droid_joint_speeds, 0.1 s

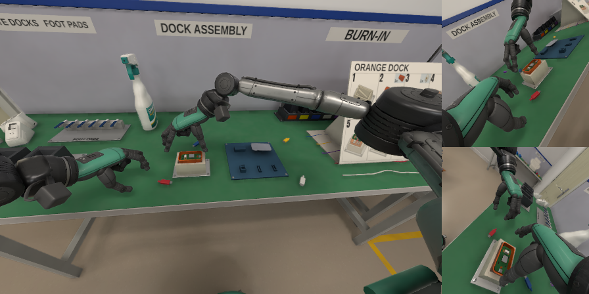R joints 103 39 -92 95 114 -53 -31, 507 -7 93, 2 8 -100, 17 98 9, 96, tips 15 -11 123, 23 105 125, 6 104 125, -10 40 66, -22 39 59. L joints 65 80 -64 132 72 -34 22, 450 138 59, 15 -31 -94, -77 56 -31, 52, tips 15 -13 124, 24 -80 125, 6 -81 125, -10 -40 66, -21 -39 59. Torso joints 239. Base. Head -14 33. Camera 145 -20 392, 74 -20 -64, -23 -97 3

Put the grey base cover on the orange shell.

[0.13, 0.39, -0.14, 0.34, -0.37, 0.18, 0.74, 0.17, 0.000, 0.038, 0.002, 0.000, -0.035, 0.000, 0.000, -0.033, 0.000, 0.000, 0.000, 0.000, 0.000, 0.000, 0.000, 0.00, 0.00, 0.00, -0.01, 0.01, 0.00, -0.01, 0.46, 0.000, 0.000, 0.000, 0.000, 0.000, 0.000, 0.000, 0.000, 0.000, 0.000, 0.000, 0.000, 0.000, 0.000, 0.000, 0.000, 0.000, 0.000, 0.00, 0.00, 0.00]
